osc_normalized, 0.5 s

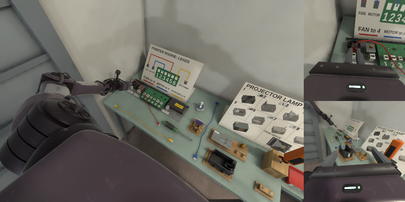R 395 -343 176, 49 87 -7, 84 -45 31, 110. L 542 626 78, 83 6 -55, 7 -100 0, 11. Base. Head 40 52. Camera 112 49 758, 47 39 -79, 64 -77 0

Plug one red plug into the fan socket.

[0.000, 0.000, 0.000, 0.000, 0.000, 0.000, -1.00, 0.004, -0.001, -0.125, 0.008, -0.010, 0.000, 1.00, 0.000, 0.000, 0.000, 0.000, 0.000]
